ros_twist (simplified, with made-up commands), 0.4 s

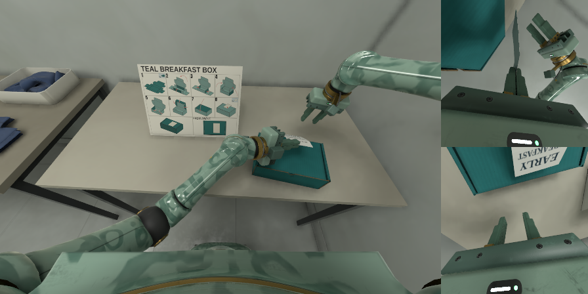R 571 -346 149, 15 5 -99, 22 97 9, 35. L 433 -237 174, 25 -95 -18, 37 -8 93, 0. Base. Head 0 54. Camera 152 0 551, 58 0 -81, 0 -100 0

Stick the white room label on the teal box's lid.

right_twist: {linear: {x: 0.000, y: 0.000, z: 0.000}, angular: {x: 0.00, y: 0.00, z: 0.00}}
right_gripper: {position: 0.035}
left_twist: {linear: {x: -0.008, y: -0.037, z: -0.009}, angular: {x: 0.00, y: 0.00, z: -0.02}}
left_gripper: {position: 0.000}
cmd_vel: {linear: {x: 0.000, y: 0.000}, angular: {z: 0.000}}
head: {pan: 0.00, tilt: 0.00}
